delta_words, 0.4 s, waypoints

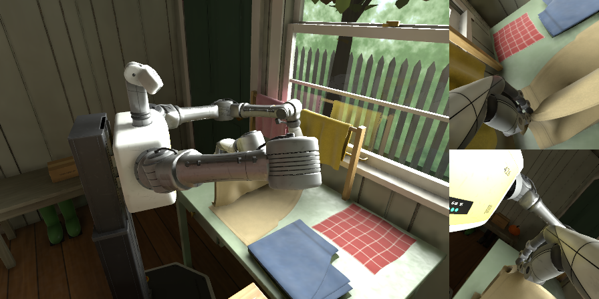R -24 540 913, -18 94 30, -49 -35 80, 0, tips 19 52 131, 26 61 136, 5 57 134, -11 54 131. L 301 648 1173, -28 91 29, -64 -40 66, 0, tips 19 -51 131, 28 -62 136, 7 -60 135, -11 -54 131. Base. Camera 1598, -1 46 89, 100 2 0

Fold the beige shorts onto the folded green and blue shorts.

R right 36 down 42 near 53 tipaway 4 tipleft 3t503529482i495477488m500491495r500500500 L right 17 down 24 near 26 tipaway 0t504469482i493523489m499511494r500500500 B500500500
